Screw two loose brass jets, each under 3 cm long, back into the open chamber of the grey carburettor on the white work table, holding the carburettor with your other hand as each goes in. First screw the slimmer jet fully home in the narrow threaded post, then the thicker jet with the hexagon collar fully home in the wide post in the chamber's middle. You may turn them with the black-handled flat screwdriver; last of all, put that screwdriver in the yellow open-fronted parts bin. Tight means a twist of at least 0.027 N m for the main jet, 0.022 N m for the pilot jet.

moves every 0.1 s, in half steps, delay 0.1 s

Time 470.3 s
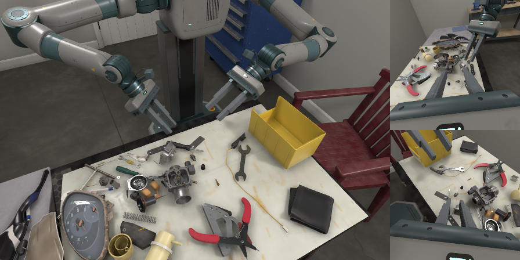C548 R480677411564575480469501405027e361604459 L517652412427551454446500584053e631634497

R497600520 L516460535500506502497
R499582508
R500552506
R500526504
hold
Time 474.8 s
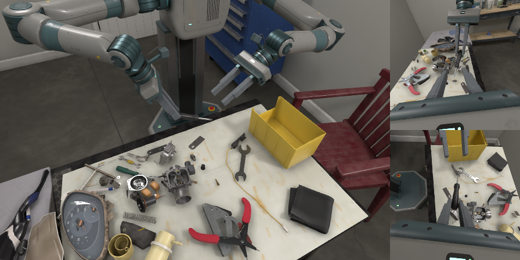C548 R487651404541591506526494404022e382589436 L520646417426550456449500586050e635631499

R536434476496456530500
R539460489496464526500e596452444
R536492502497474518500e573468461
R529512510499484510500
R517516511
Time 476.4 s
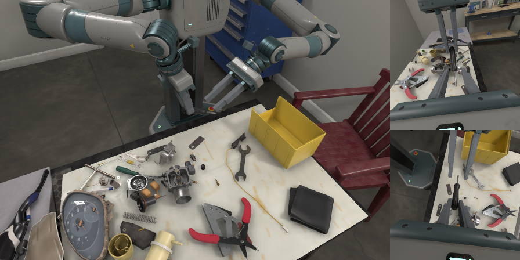C548 R496646402522597513551500414022e401580424 L512652412426550456449500586043e626635492

L469518484
L483510491
hold
hold
hold
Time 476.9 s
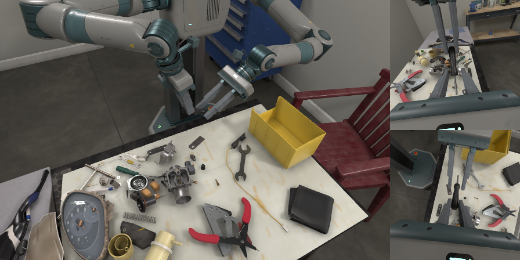C548 R496646402522597513551500414022e401580424 L506656408426550455448500586040e622638490

L500498504500500500461
hold
hold
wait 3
R502498502498500500526
hold
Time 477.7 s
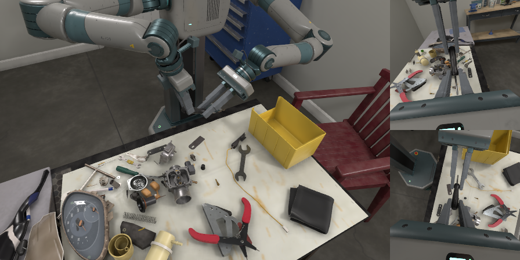C548 R496646402522597514551500414022e401580424 L506656408426550455448500585023e622638490

hold
hold
R500498504504504500500
R500498504510512501500
R502500506518522499500
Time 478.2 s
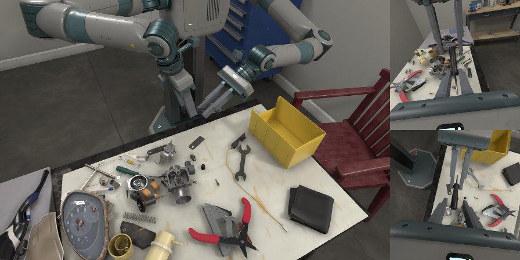C548 R496646402522596514550501414048e401580424 L506656409426550455448500586023e622638490

R501502508528532498500
R501502508536540498500
R501502508542546499500
R503502508544548499500e500518496
R505502510546550497500e498516498
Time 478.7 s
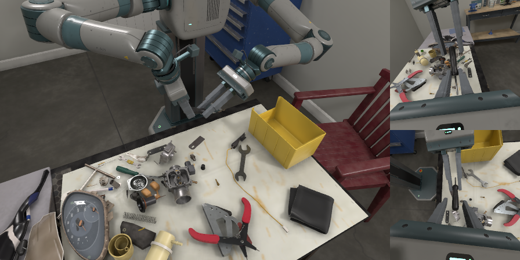C548 R496646403529591529526522406048e401584424 L506656408426550455448500586023e622637490

R505502508546552497500e494520500
R505500508546552497500
R506500506546552499500
R506500504546552499500
R506500504546550499500
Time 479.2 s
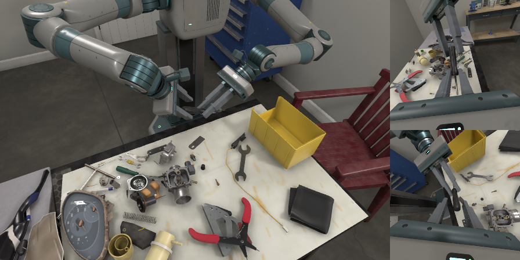C548 R497647404544578545491553416048e398588425 L506656409426550455448500586023e622637490

R506500502546550497500
R506500502546552497500
R506500500546552497500e471526516
R506500500544550497500
R506500500540544497500
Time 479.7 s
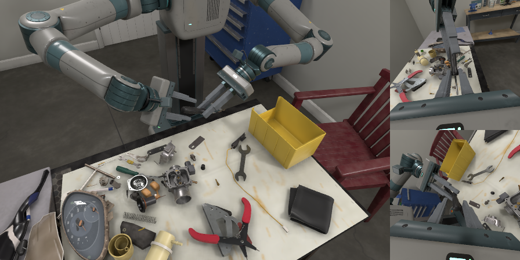C548 R498648404563561548465578448048e391594428 L506656408426550455448500586023e622637490

R506500500534536498500
R510502503524526500500e485526509
R510502505514516499500
R508502505506508500500
hold
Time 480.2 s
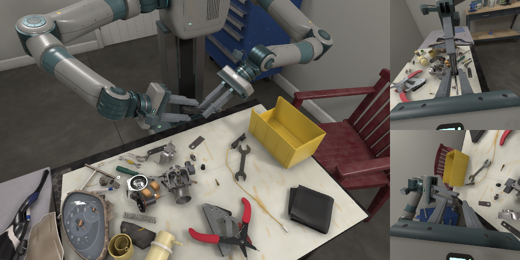C548 R500649404574551544457586473048e387598431 L506656408426550455448500586023e622637490

hold
hold
R500496504500500500460
R500496504500500500460
R500498504500500500460
R502498504500500500480
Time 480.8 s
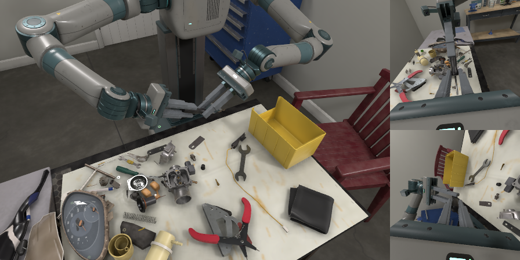C548 R500649404574551544457586474019e387598431 L506656409426551455448500586023e622637490

hold
hold
hold
L500496502
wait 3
L500498502500500502540
L500498502500500502540
L500498502500500502540
L500496502500500502540
L500498502500500500540
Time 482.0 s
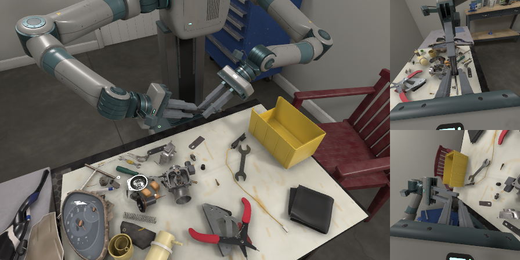C548 R500649404574551544456586474019e387598431 L506656408426550455448500586046e622637490

L502498504500500500519
R500496502 L502498504
hold
hold
hold
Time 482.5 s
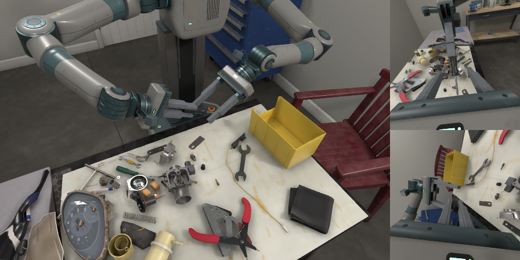C548 R500649404574550544457586474019e387599431 L506656408426550456449500586080e622637490

R498496502
R486488495
R469476484
R446460470
R429450461498498498500
R431450457486490497500
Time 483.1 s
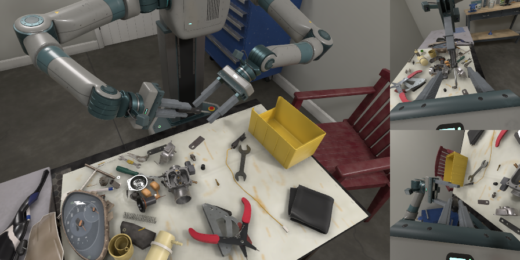C548 R492643400574550544457586474019e384598433 L506656408426550456449500586080e622637490

R443458460474480496500e511482493
R466474466460470495500
R488488473452462495500
R501498480448458492500
R505502482446458492500 L500500500
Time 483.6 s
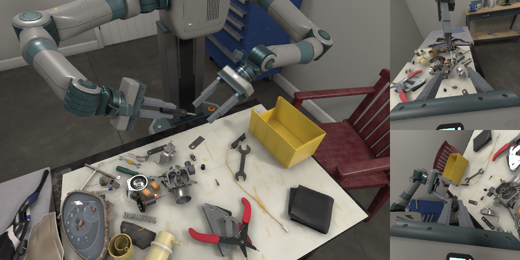C548 R484639392567559544470577444019e388595431 L506656408426550456448500586080e622637490

R505504482446458492500 L503510492500498500500
R505502480446458492500e525490484 L505526480500496500500
R505502480446458492500e523486486 L510546465500494500500
R506502478446458492500 L516562449500492498500
R506502478448456494500 L518578437500490498500
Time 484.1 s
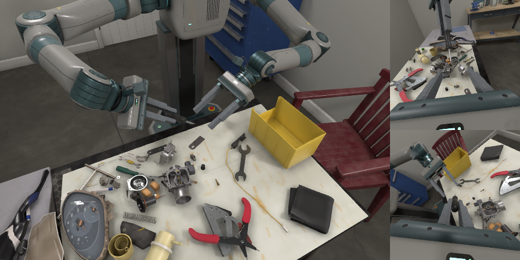C548 R485640387558572538497549413019e392593428 L508662403427551454446500584080e620641490

R504500478450454495500 L517586431502488498500e463528487
R503500480454450497500 L503592430502490498500
R503500480458446499500 L491590431500492498500
R503502482460444499500 L470582444500494498500
R503502480460444501500 L461568453
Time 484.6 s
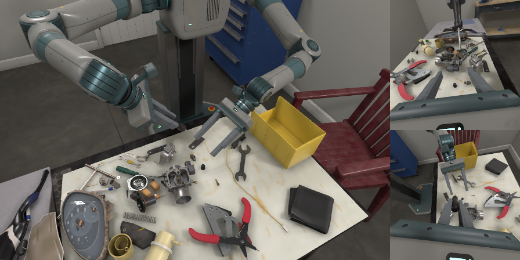C548 R486640382547582532533517407019e397591425 L507682388431552450441499581080e610647486

R503502482460444501500e535484482 L456552465
R503498480460444501500 L458540473
R503498480462444501500 L462532475
R504500478462444501500 L464528475
R506500478464444502500 L465524478
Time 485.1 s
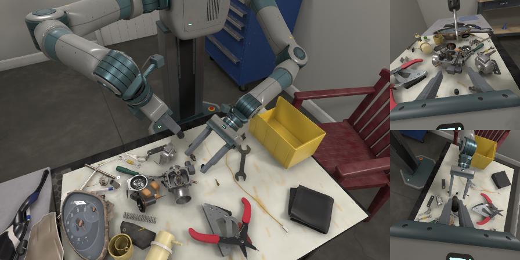C548 R486641377535591525569493428019e403588422 L499691381431552450441499580080e597651482

R504500478464442502500 L471520482
R503498480468440504500 L481512491
R503498480473438508500e543486483 L492504495
R503498480477438510500 L500498500
R503498480479436513500
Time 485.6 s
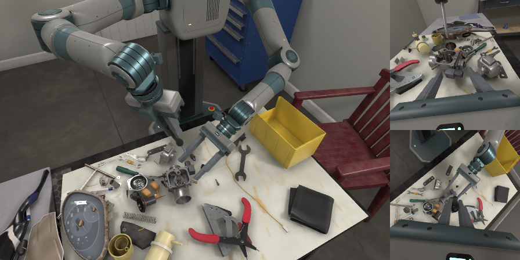C548 R487642372522596517593484468019e410586419 L495695378431552449440499580080e592652480

R503500480477436512500
R501498480477436512500
R501498480479436511500
R503498480479436511500e535490488
R503498480481440511500e529488492
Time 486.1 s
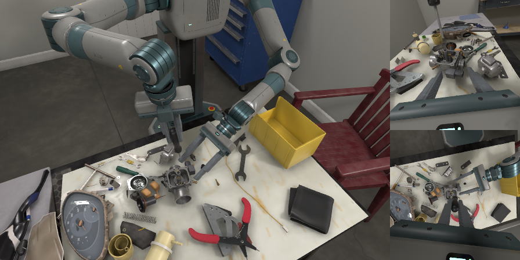C548 R487642367508599509598491517019e417585417 L495694378431552449440500580080e592652480

R505500482481448511500
R503512486485458507500
R503526490490470505500
R500542496494482504500
R502548500
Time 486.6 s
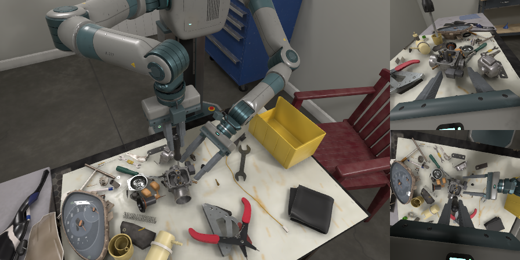C548 R488646364501600500589499546019e420585416 L495695378431552449440500580080e592652480

R502548502
R502542502
R500528502
hold
hold
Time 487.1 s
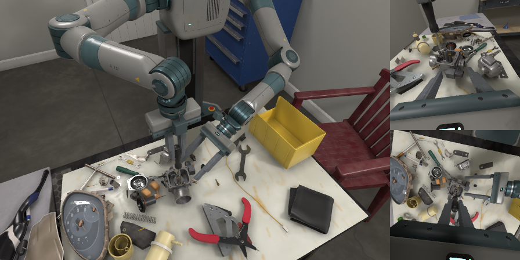C548 R488655363500600500588500547019e419589415 L495695378431552449440500580080e592652480

hold
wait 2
L500498504500500500493
hold
L500496504500500500493
hold
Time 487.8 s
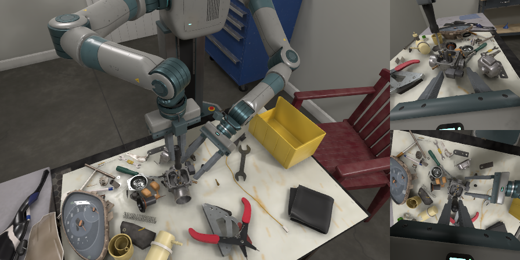C548 R488655363500600500588500547019e419589415 L495695378431552449440499580066e592652480

L502496502500500500493
hold
L502498502498500500493
hold
L500498504498500500493
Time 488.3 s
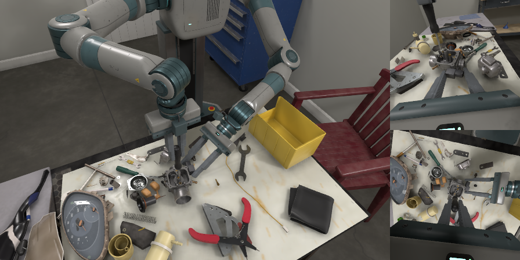C548 R488655363500600500588500547019e419589415 L495695378431552449440500580055e592652480

L500496504500500500500
hold
L500496504500500500504
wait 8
R500498506
R499498508
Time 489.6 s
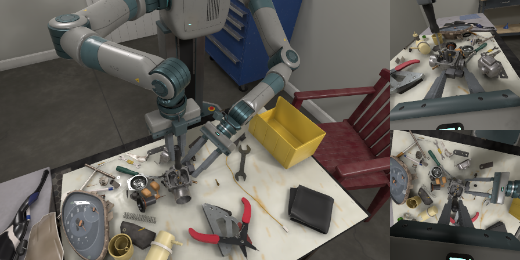C548 R488655363500600500588500547019e419589415 L495695378432552449440499580055e592652480

R497500508
R497500508
hold
hold
hold
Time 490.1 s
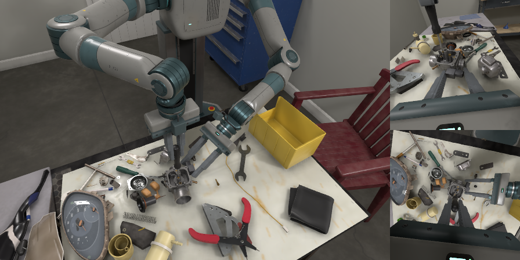C548 R487655364500600500588500547019e418590416 L495695378432552449440499580055e592652480

hold
R502498504
R502500504
hold
R500500502
R500500502
hold
R502500504
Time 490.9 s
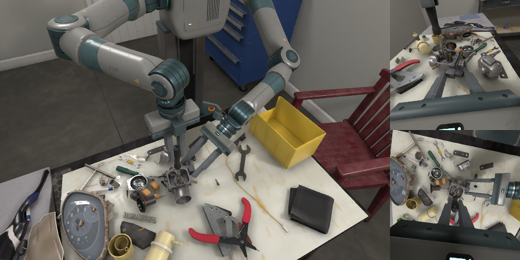C548 R487656364500600500588500547019e418590415 L495695378432552449440499580055e592652480

R502500504
R502502504
hold
R500502502
R500498502 L500498504500500500500
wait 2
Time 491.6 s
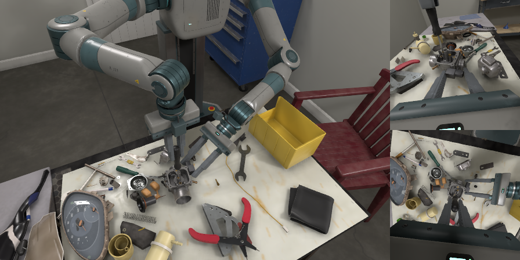C548 R487656364501600500588500547019e418590415 L495695378432552449440499580055e592652480

hold
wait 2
R502496504500500502500
R500494504
R500496502
hold
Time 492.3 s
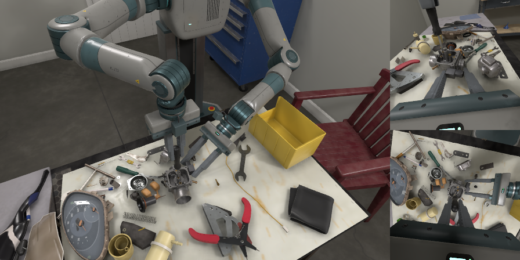C548 R487656364500600500588500547019e418590415 L495695378432552449440499580055e592652480

R500498502
hold
R502498504
R504498504
R504498506
R506498506
R504498504
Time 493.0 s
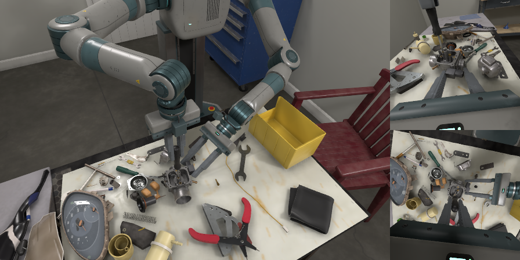C548 R487656364499600500588501547019e419590415 L495695378432552449440499580055e592652480

R502496502
R500498502
R498498502
R498498502
R496496502
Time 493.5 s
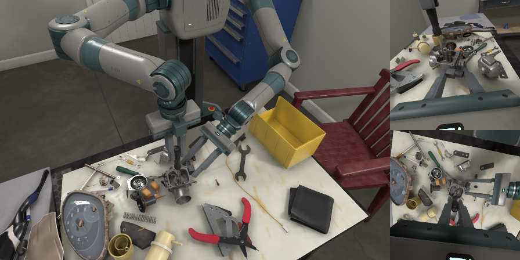C548 R487656364500600500588500547019e418590415 L495695378432552449440499580055e592652480

R496496500
hold
R500498500500500502500
R502498502
hold
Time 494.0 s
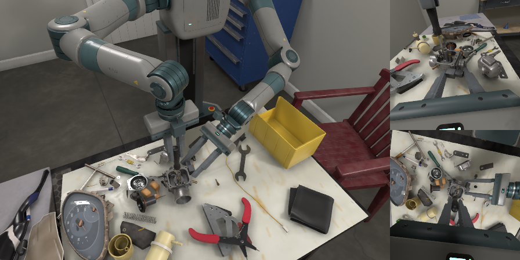C548 R487656364501600501588499547019e419590415 L495695378432552449440499580055e592652480

R502500504
hold
hold
hold
R500498502500514500500
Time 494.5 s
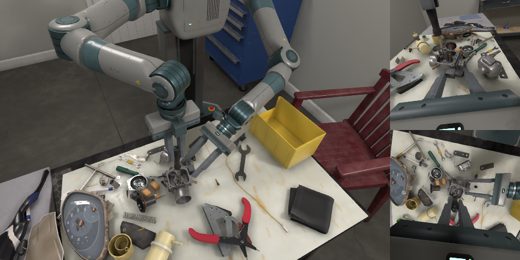C548 R487656364500600500588500547019e419590415 L495695378432552449440499580055e592652480

R504498502500536502500
R504498502500570502500
R506498502500602502500e512496497
R506498504498622500500
R506498502498630500500
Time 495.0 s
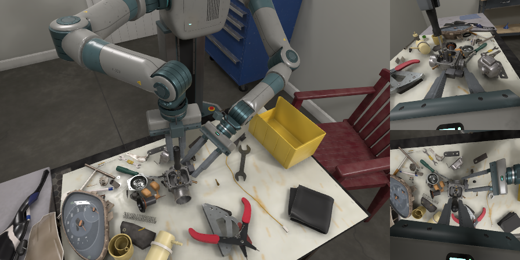C548 R488656364499600501600501505019e419590415 L495695378432552449440499580055e592652480

R506498502498632500500e510496497
R506498500500632500500
R506498498500634500500
R504498498500634500500e512496497
R504498498498634500500
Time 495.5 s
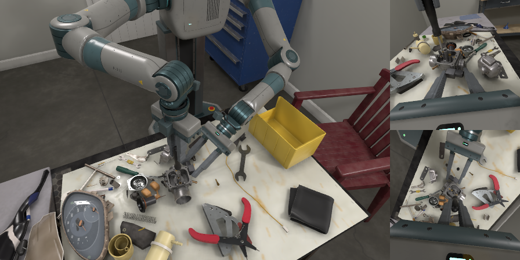C548 R488657364499600501560501420019e421589415 L495695378432552449440499580055e592652480

R504498498498632500500
R502498496498632500500e508496499
R502498496498632500500
R500498496498632500500
R498498496498632500500e504494500
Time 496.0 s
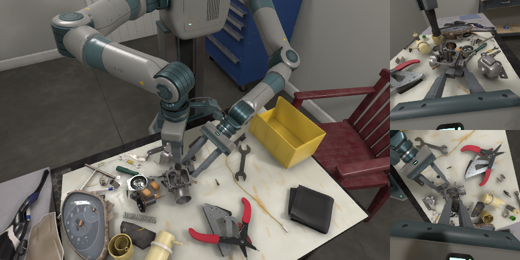C548 R489657363499600501467500406019e422588415 L495695378432552449440499580055e592652480

R496498498498634500500
R494498498498634500500
R494498500498634500500e500498500
R494498502498632500500
R496498502498632502500e504492500
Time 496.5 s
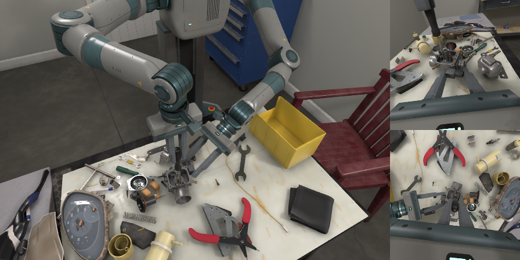C548 R488657362500600501403500476019e421587415 L495695378432552449440499580055e592652480

R496498502500626502500
R498498502500590502500
hold
hold
hold
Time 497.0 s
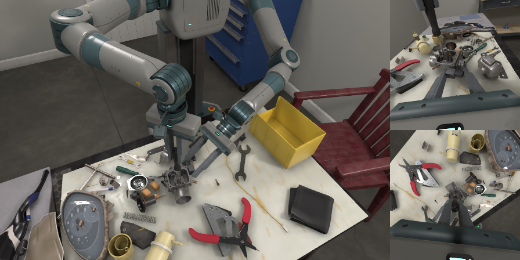C548 R487657362499600501409499542019e421586415 L495695378432552449440499580055e592652480

hold
R500494502498494500500
R500492502498484500500
R502492502498460500500
R504492502500432500500e510500497
